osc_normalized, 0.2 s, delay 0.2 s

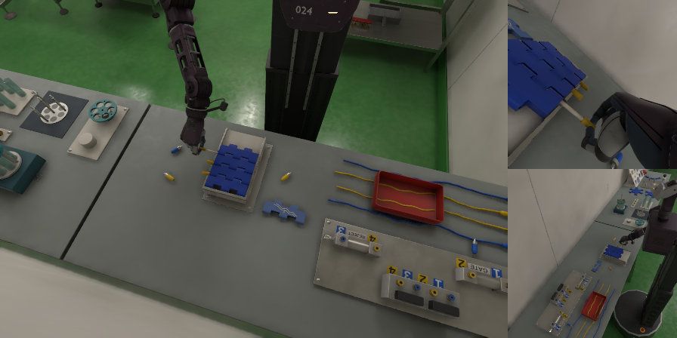R 288 -304 35, 12 1 -99, 98 -15 11, 0, tips 16 30 90, 16 47 91, 6 38 52, -9 36 47, -18 35 43. Base. Camera 706 -48 808, -43 -8 -90, -15 99 -2

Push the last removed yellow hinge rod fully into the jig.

[0.006, 0.061, -0.002, -0.007, -0.007, 0.001, 1.00, 0.000, 0.000, 0.000, 0.000, 0.000, 0.000, 0.000, 0.000, 0.000, 0.000, 0.000, 0.000, 0.000, 0.000, 0.000, 0.000, 0.000, 0.000]
